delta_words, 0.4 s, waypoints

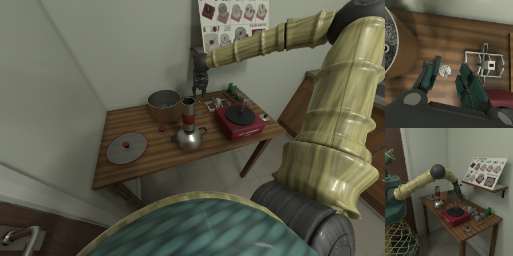R 42 448 736, -3 94 34, 99 -1 10, 44. Camera 602, 0 72 69, 100 0 0

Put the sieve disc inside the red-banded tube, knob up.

R right 1 down 40
